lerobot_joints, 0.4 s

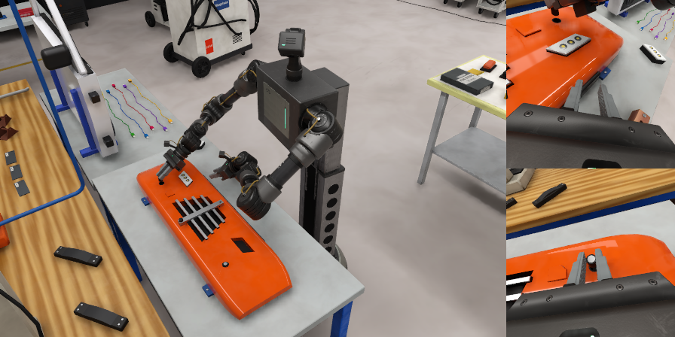R joints 29 38 -48 111 -8 -59 -118, 616 -223 113, 83 11 -55, 13 -99 0, 18. L joints 58 7 -112 115 13 -66 -113, 387 -140 91, 53 -63 -57, -77 -63 -1, 30. Torso joints 814. Base. Camera 850 1315 1344, -32 -71 -63, -89 45 -4
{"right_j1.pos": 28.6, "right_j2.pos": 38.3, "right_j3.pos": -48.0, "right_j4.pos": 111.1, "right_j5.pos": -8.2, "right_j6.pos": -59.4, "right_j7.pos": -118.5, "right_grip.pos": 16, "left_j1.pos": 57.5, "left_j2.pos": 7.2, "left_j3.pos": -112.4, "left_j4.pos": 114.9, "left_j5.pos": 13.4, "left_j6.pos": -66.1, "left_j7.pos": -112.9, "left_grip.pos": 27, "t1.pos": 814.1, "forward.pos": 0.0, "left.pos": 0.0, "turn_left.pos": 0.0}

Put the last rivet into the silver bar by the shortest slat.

{"right_j1.pos": 28.2, "right_j2.pos": 38.2, "right_j3.pos": -49.2, "right_j4.pos": 110.3, "right_j5.pos": -5.3, "right_j6.pos": -58.5, "right_j7.pos": -120.3, "right_grip.pos": 0, "left_j1.pos": 57.9, "left_j2.pos": 7.1, "left_j3.pos": -116.7, "left_j4.pos": 118.3, "left_j5.pos": 6.9, "left_j6.pos": -56.1, "left_j7.pos": -115.5, "left_grip.pos": 27, "t1.pos": 814.0, "forward.pos": 0.0, "left.pos": 0.0, "turn_left.pos": 0.0}
